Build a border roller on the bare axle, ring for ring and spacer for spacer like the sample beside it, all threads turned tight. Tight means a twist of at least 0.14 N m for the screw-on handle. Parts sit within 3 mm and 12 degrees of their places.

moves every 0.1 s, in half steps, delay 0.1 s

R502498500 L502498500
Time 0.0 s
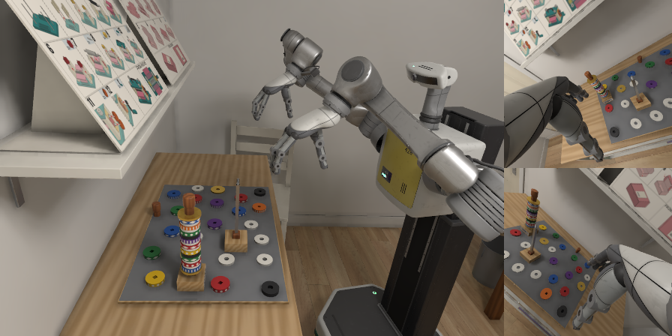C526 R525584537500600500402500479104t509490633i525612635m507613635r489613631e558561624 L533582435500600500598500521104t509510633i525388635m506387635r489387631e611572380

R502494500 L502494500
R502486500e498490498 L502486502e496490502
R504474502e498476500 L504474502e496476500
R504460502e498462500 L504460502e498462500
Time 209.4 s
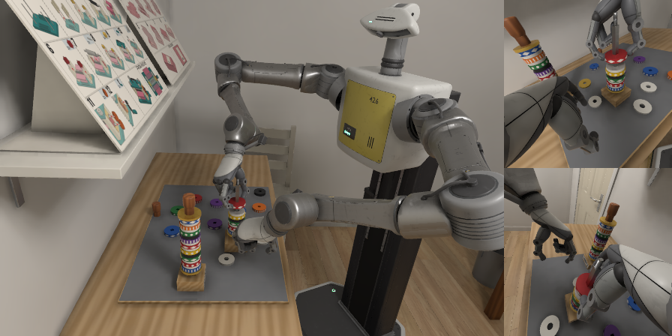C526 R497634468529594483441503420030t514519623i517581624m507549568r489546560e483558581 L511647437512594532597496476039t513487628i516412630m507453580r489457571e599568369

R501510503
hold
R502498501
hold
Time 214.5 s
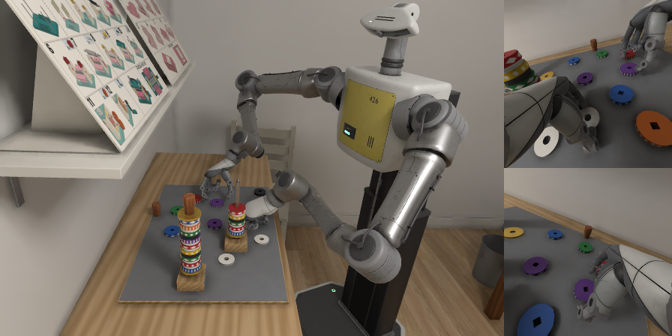C526 R477662528507594467401504491040t513512629i516590631m507547580r489544571e505578627 L509670496494594534596496527027t515480622i517422623m507453580r489457571e579627408

L502498501i501504499m500500497r500500497
L502496501t500495499i501505499
L503494499t500495499m500500497r500500497
L503494499t500495499i500505499m500500497r500499497
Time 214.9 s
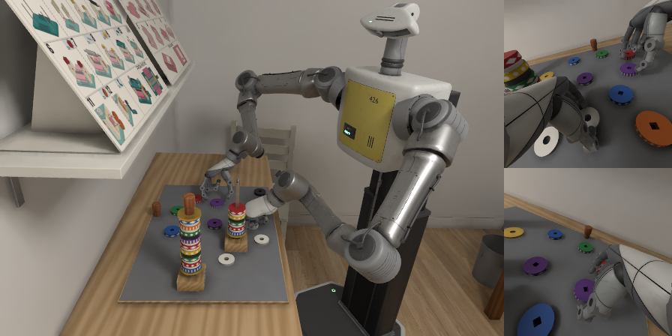C526 R477662528507594467401504491040t513512629i516590631m507547580r489544571e505578627 L509669497495594534596496527025t515479622i517423623m507453577r489457568e579627408

L503494499t500495499i500505499m500500497
L502490501t500494499i500506499m500500497r500499498
L503486499t500493499i501507499m500500497r500499498e491490496
L503476499t500492499i501508498r500499497e486484492
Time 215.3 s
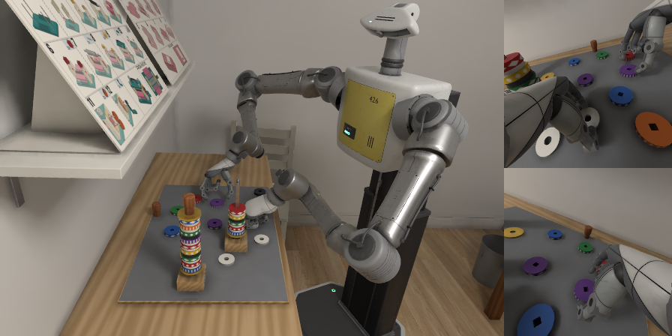C526 R477662528507594467401504491040t513512629i516590631m507547580r489544571e505578627 L509668497494594534596496527025t515479622i517424623m507453573r489455565e578626408

L503464499500502500500t500491499i501508498m500499497
L502444501500506500500t501494499i501505499r500499497
L501426503500510500500t500495499i500504499r500500499
L500408500500512500500e463446480
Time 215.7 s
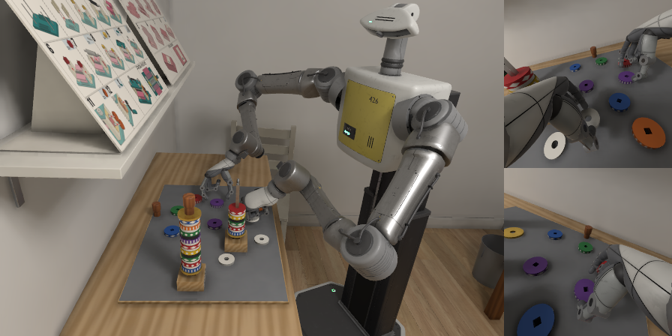C526 R477662528507594467401504491040t513512629i516590631m507547580r489544571e505578627 L508657497496594534597496524025t515479622i517424624m507452570r489454562e574621406

L499396497501514498500e458432476
L495390491501516498500t500495499e460424471
L493390484500518500500e465420469
L490390477500518500500e473412461
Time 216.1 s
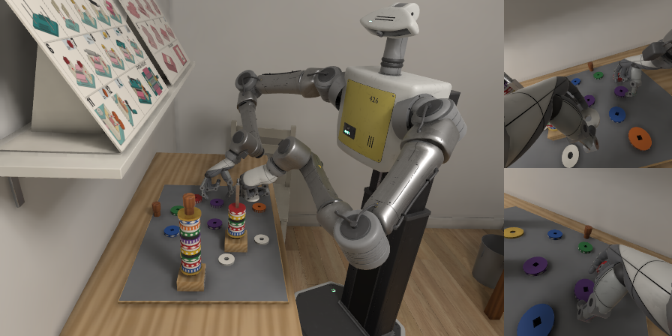C526 R477662528507594467401504491040t513512629i516590631m507547580r489544571e505578627 L507635495500594534599496513025t515479622i517424624m507452570r489454562e566606400

R503498499 L489392468500518500500t500496499
L485398457500518500500t500494499i501505498
L483404448500518500500t500496499
L479412435500518500500
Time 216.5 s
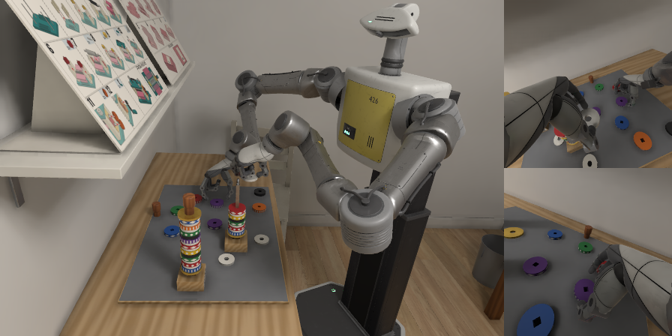C526 R477662528507594467401504491040t513512629i516590631m507547580r489544571e505578627 L504614487504594534600496500025t515479622i517424623m507452570r489454562e565588391

L475426425500518500500i500504499
L472448415500518500500t500495499
L472472411502516501500t501494499i501505498m500500499
L475494418502510501500t500493499i501507498r500499499
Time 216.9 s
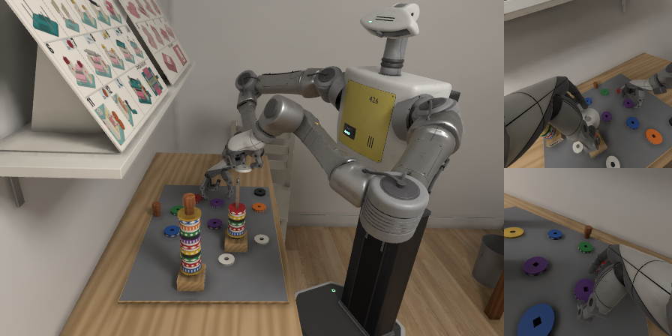C526 R477662528507594467401504491040t513512629i516590631m507547580r489544571e505578627 L498603471508594533599496487025t515479622i517424623m507452570r489454562e573576381

L481510434500506500500t500492499i501508498m500500498
L490516457t500491498i501509497
L495514474t501490498i502510497r500500499
L497508490t501490498
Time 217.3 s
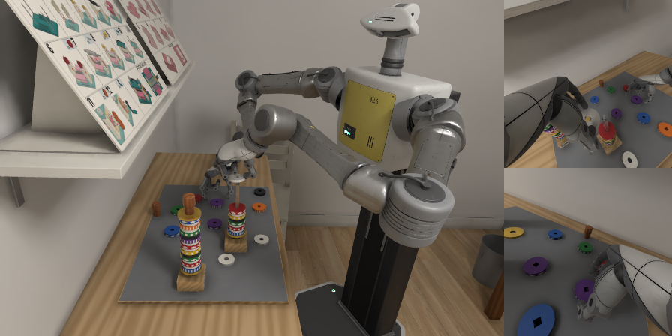C526 R477662527507594467401504491040t513512629i516590631m507547580r489544571e505578627 L495606460510594533599496484025t515479622i517424624m507452568r489454561e579575378

Lt501493499i501507498
Lt500496499i500504498
L504498500m500500501r500500501
Lm500500502
